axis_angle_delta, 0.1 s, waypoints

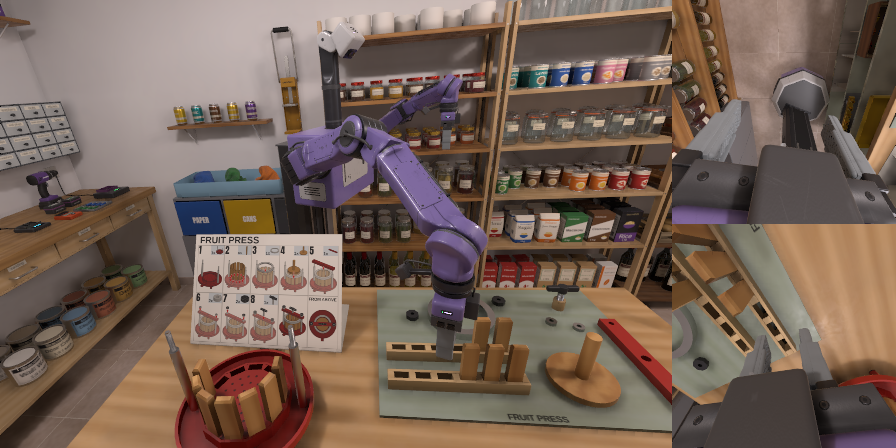R 571 -530 171, 0 -1 -100, 7 -100 1, 35. L 375 320 382, 0 0 -100, 22 -97 0, 94. Base. Camera 642 -1009 625, -48 78 -40, 87 49 -7

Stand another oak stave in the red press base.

right position: 3.4 5.4 -0.8; rotation: 0.03 0.00 1.00 16.7
left position: 0.0 0.0 0.0; rotation: 0.10 0.01 -0.99 0.3
base: 0.0 0.0 0.0
